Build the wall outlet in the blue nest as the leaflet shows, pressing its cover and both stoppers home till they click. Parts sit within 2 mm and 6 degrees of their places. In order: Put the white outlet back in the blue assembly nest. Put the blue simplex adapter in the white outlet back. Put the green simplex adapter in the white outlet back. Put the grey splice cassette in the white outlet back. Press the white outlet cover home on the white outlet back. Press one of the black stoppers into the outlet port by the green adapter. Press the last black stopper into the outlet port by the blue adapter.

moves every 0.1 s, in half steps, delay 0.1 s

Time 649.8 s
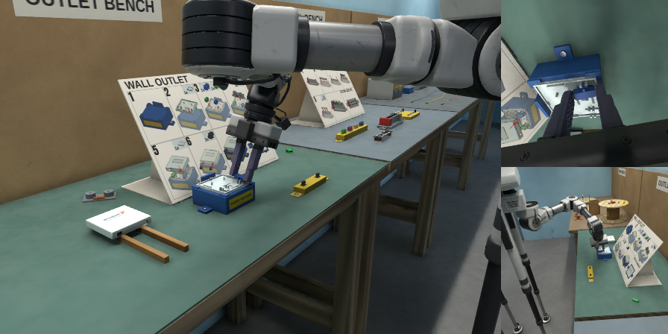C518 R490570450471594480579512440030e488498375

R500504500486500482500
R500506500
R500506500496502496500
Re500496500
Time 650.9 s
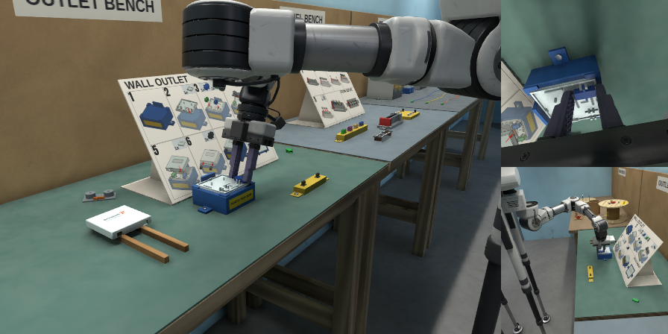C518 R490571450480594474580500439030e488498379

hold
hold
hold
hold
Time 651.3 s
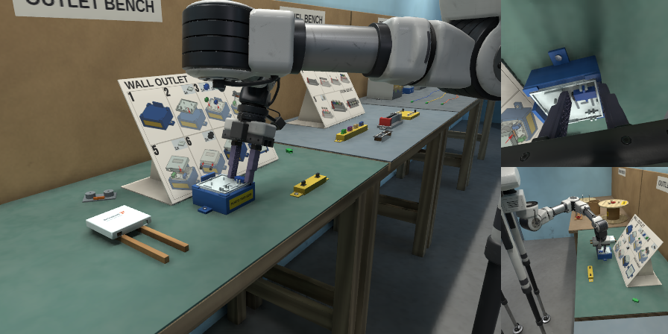C518 R490571450480594474580500439038e488499379

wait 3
R502470504
R507446513502500500500
R519454541514506502500e501482512
R530480570526514503510e498500518
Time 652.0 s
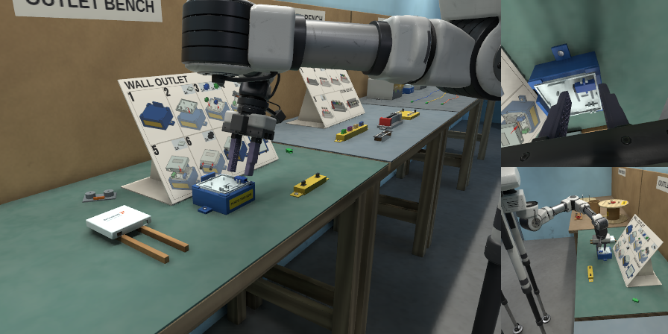C518 R490565451480595474580500439038e488496379

R541492595534522502500e497514530
R547490612538524500500e496522538
R551492617534524500500e496522552
R549492616528524499500e498522566
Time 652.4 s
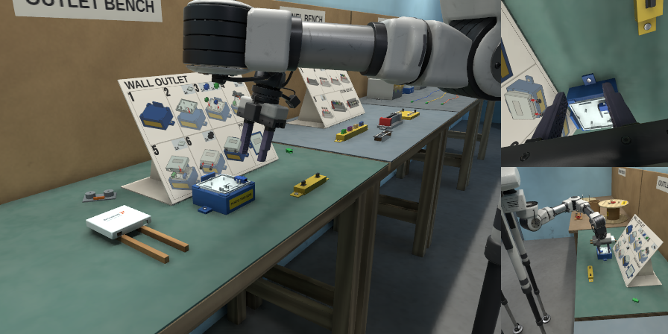C518 R498562469477597497571515431048e487498384

R549496616520522498500e499520574
R549496616516522498500e506516589
R547498614508520499500e511512598
R547500610502520500500e520502607
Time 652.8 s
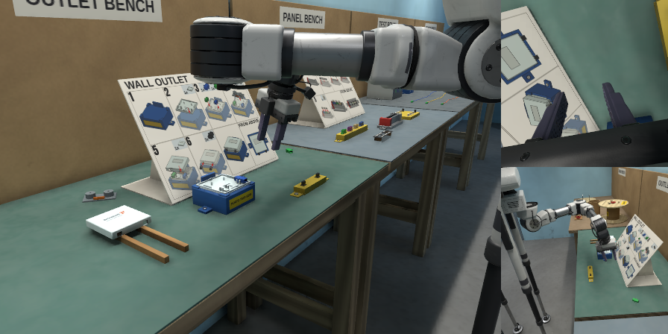C518 R506561490478597515561525425048e487502400

R548506608496520502500e529500614
R546504608492518503500e540498622
R544504608485516506500e555494631
R544510604481516510500e569492633
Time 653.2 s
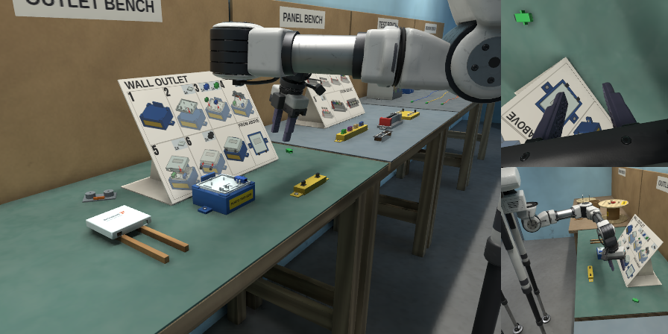C518 R517561516481597517548524416048e493502424

R542520602475514511500e587496635
R539530597472512513500
R538544591470512517500
R533550580472510519500
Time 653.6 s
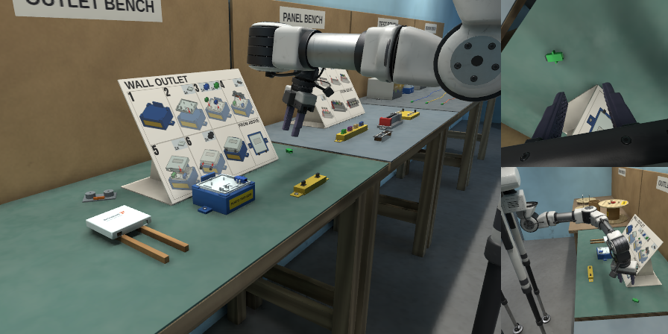C518 R525565537475597502538512408048e510502451

R520548555478508516500
R505542529487504509500
R495528509495502505500
hold
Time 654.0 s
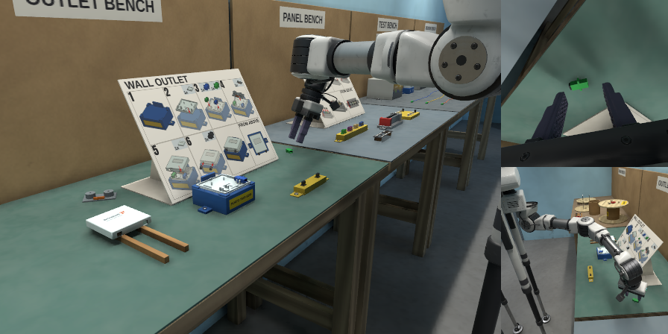C518 R530574549466593488533500405048e532508469

hold
hold
R486512502500498500500
R473524505
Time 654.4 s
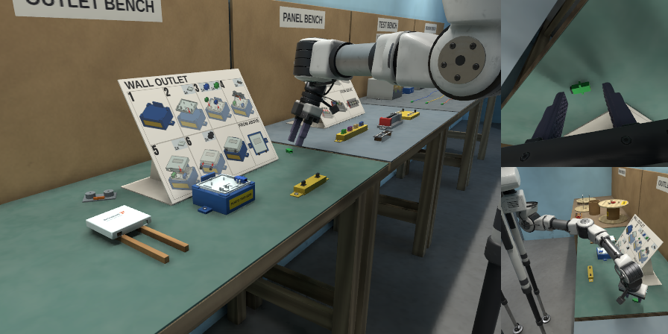C518 R530575549465593488532500405048e533509469

R475532503e504514500
R484528498e498508498
R492516497
hold
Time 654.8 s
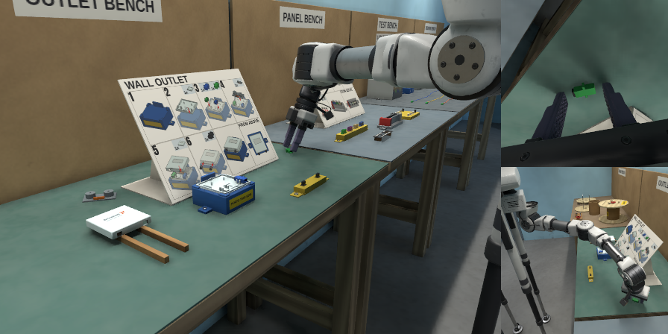C518 R525581550465593488533500406048e533511469

hold
R500500500500500500460
R500500500500500500460
R500500500500500500460
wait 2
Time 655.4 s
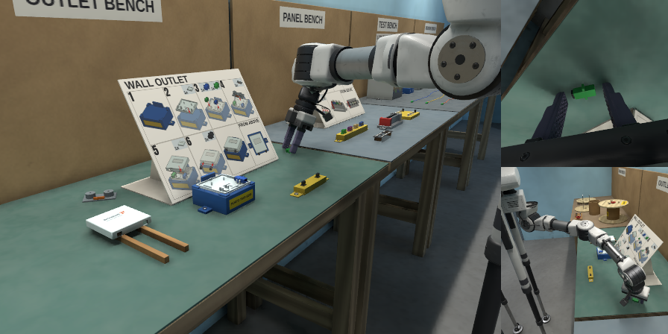C518 R525581550465593488533500406041e533511469

R500500500500500500466
hold
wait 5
R500458500
R500422500
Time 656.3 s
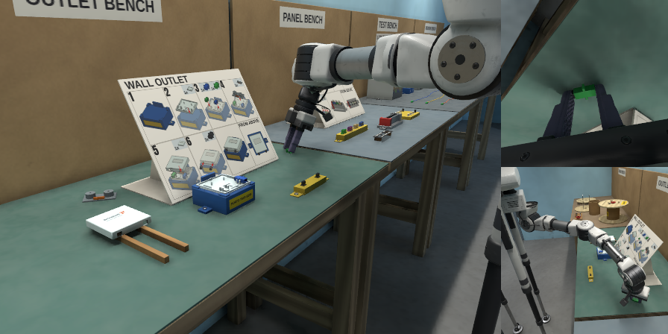C518 R525581550465593488533500406030e533511469

R500432502
R500476500
R500500500
hold
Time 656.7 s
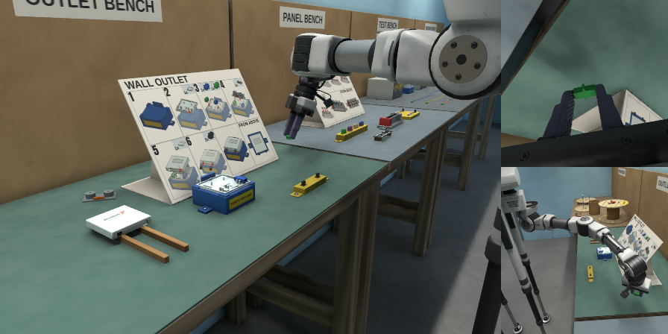C518 R525570550465593488533500406030e532506469

hold
hold
R493484471511496493500
R489466438521492488500
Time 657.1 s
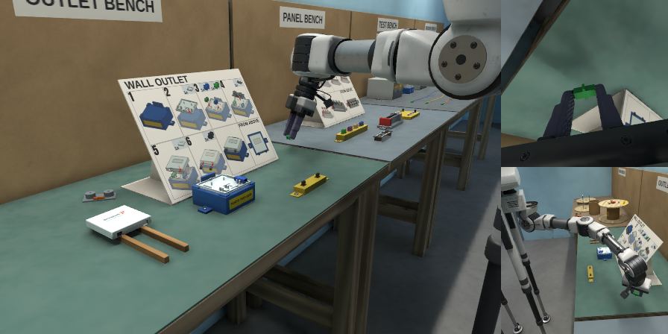C518 R525570550465593488533500406030e532506469

R480452411528490485500e366460388
R481452401526490483500e381466377
R478462395524490485500e395476367
R476472393524488487500e411492365
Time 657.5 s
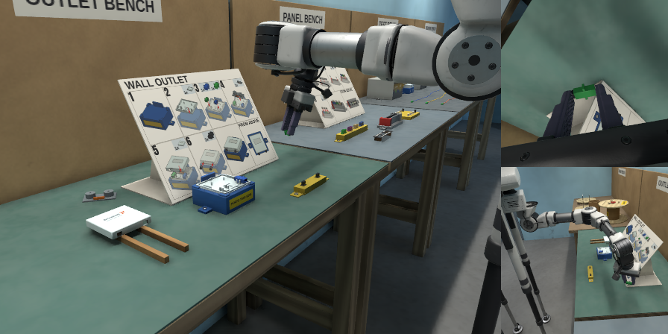C518 R522563534473596503539513409030e508500449

R473484390521486490500e426500362
R469490388517486492500e441504366
R465494387513486493500e453506366
R463498387511484495500e467508371
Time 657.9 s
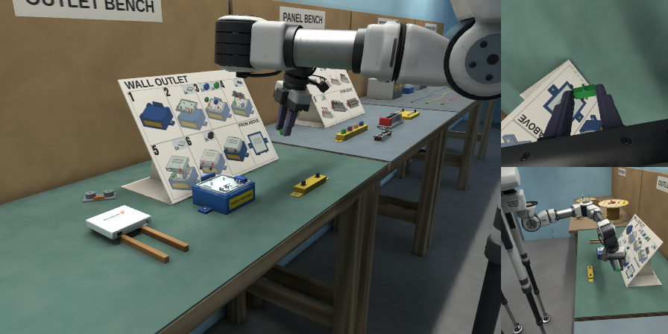C518 R517559512479596516548524415030e492499421

R459498386504482498500e478500379
R455500386500482500500e489496388
R451500387494482501500e495492391
R449502387490482503500e502488400
